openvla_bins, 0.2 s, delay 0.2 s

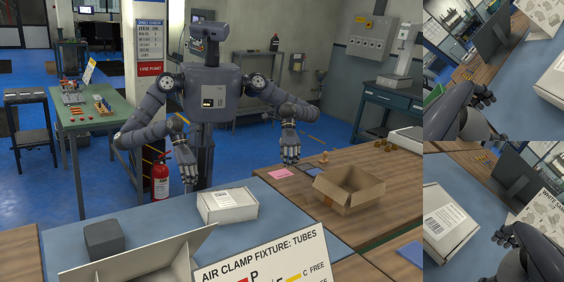R -92 148 1300, -6 91 41, 51 38 -77, 69, tips 14 5 124, 21 89 126, 4 89 125, -13 90 122, -27 92 108. L 312 82 1376, -6 94 33, -3 -33 94, 60, tips 15 -9 124, 21 -84 125, 4 -85 125, -13 -84 122, -27 -87 110. Base. Camera 851, 6 -91 -41

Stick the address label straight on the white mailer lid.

141 133 140 132 132 131 185 128 128 128 128 128 128 128 128 128 128 128 128 128 128 128 128 128 128 128 128 128 159 128 128 128 128 128 128 128 128 128 128 128 128 128 128 128 128 128 128
